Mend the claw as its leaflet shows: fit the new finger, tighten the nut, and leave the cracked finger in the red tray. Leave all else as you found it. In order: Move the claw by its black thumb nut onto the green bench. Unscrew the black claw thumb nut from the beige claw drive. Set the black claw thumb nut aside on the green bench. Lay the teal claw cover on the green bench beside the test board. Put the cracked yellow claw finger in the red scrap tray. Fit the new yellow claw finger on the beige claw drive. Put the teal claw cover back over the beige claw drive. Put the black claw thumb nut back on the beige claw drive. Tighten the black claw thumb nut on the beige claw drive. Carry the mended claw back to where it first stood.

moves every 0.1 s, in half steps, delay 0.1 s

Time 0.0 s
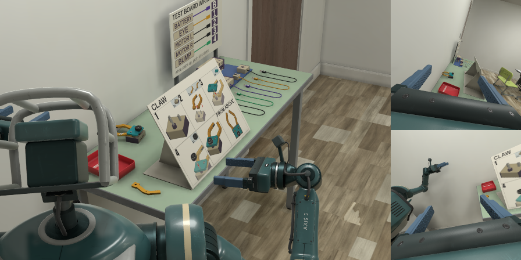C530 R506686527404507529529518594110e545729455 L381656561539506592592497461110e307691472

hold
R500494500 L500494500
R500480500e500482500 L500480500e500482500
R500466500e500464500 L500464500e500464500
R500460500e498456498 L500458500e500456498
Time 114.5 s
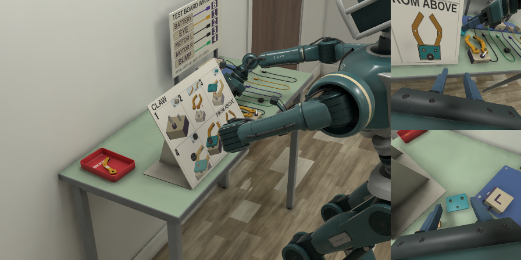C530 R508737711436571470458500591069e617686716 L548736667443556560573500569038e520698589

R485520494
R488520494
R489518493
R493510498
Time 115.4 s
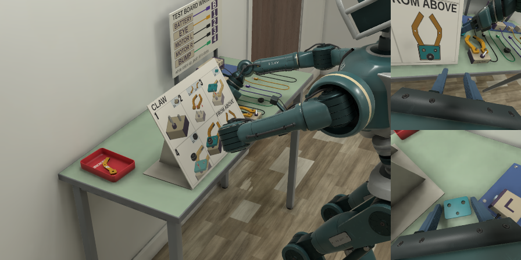C530 R505742709436571470458500591069e612688711 L548736667443555560573500569038e520698589

R500500500500500500460
R500500500500500500460
R500498500500500500490
R500486500500500500490
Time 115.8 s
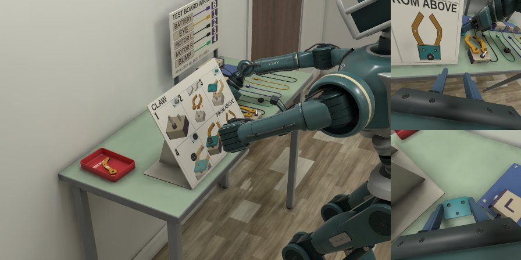C530 R505742709436571470458500591059e612688711 L548736667443555560573500569038e520698589

R500470500500500500490
R501444502500502500500
R505428503500504500500
R520430515500512500500
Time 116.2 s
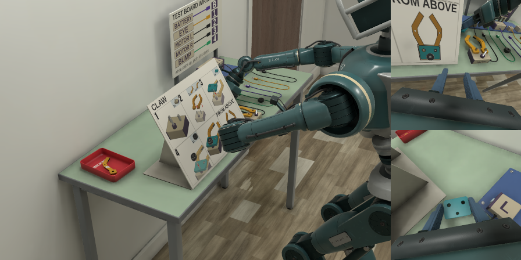C530 R505736709436571470458500591059e614685714 L548736667443556560573500569038e520698589

R535448526500520500500
R551470536500530500500
R562488540500536500500
R566498542498538501500
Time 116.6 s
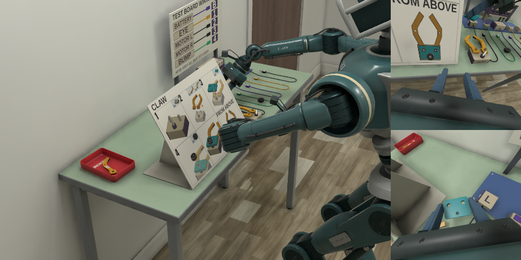C530 R514725715432571483475499597059e628674725 L548736667443555560573500569038e520698589

R566500539497538500500
R566500532497540500500
R564498524499540498500
R562496508499540498500
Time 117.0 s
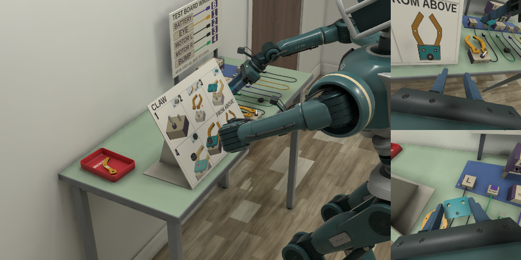C530 R526725723429571500499500600059e638668730 L548736667443555560573500569038e520698589

R557494488499540498500
R548492455500538500500e512502503
R536488426500536500500
R526486406500532500500
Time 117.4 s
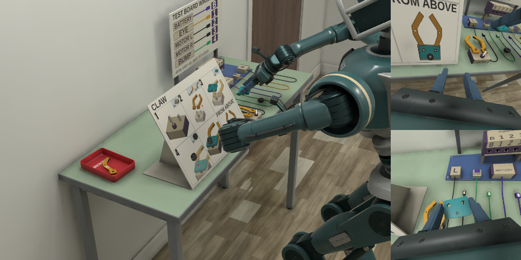C530 R538723720432571519527500596059e645668732 L548736667443556560573500569038e520699589

R519490401499526498500
R512504417500520500500
R508522438500514500500e454514483
R504532466
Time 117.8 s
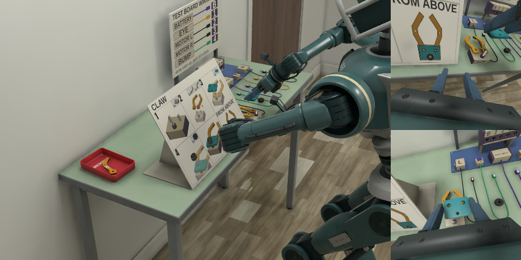C530 R543722700437570533547500588059e634671728 L548736667443555560573500569038e519699589

R502532486499502498500
R500522497
hold
hold
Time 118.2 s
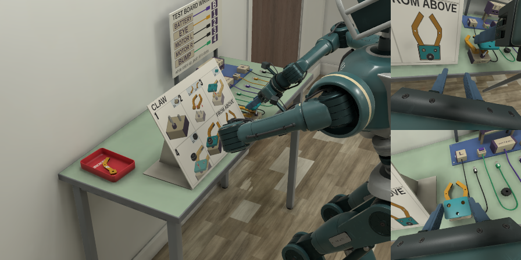C530 R543728697438571534548501588059e632673727 L548736667443556560573500569038e520699589

hold
R501504502
R501510502503500500500
hold
hold
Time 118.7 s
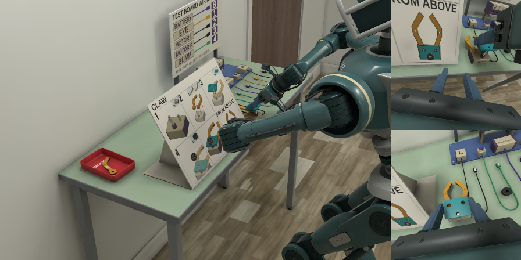C530 R543729697438571534548500588059e632674727 L548736667443556560573500569038e520699589

hold
R499502498500502500500
R499504498
R500506500
R500506500
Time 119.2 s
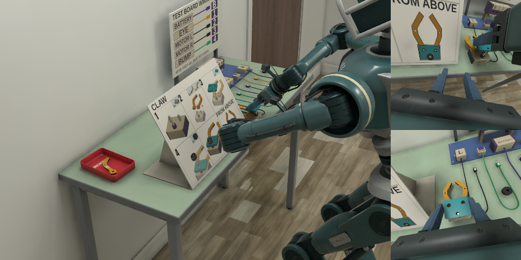C530 R543729697438570535549500587059e631675727 L548736667443556560573500569038e519699589

R500508500
R500506500
R500504500
hold
